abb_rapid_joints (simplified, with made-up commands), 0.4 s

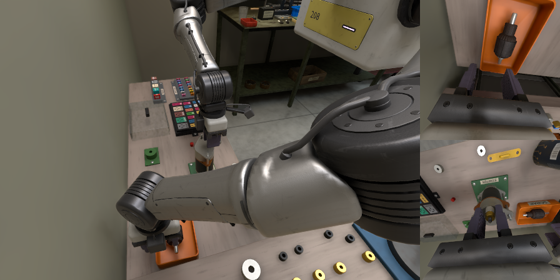R joints 77 9 -109 99 73 -72 -86, 407 45 173, 0 0 -100, -2 100 0, 23. L joints 78 31 -120 68 -86 53 -54, 589 264 101, 0 0 -100, -100 4 0, 50. Torso joints 526. Base. Camera 542 468 591, -21 -69 -69, -96 27 3
T_ROB_R: MoveAbsJ [76.8,8.8,-109.2,98.5,73.1,-71.6,-86.3], v10, fine, tool0;
T_ROB_R: g_MoveTo 23.0;
T_ROB_L: MoveAbsJ [78.5,30.6,-120.5,67.8,-85.5,52.7,-53.9], v10, fine, tool0;
T_ROB_L: g_MoveTo 50.4;
Set_torso [525.6];
Set_base [0.0,0.0,0.0];

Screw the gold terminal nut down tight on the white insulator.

T_ROB_R: MoveAbsJ [80.3,7.5,-113.3,98.6,75.8,-67.6,-123.6], v50, fine, tool0;
T_ROB_R: g_MoveTo 0.0;
T_ROB_L: MoveAbsJ [78.5,30.7,-120.5,68.0,-85.6,52.7,-53.8], v10, fine, tool0;
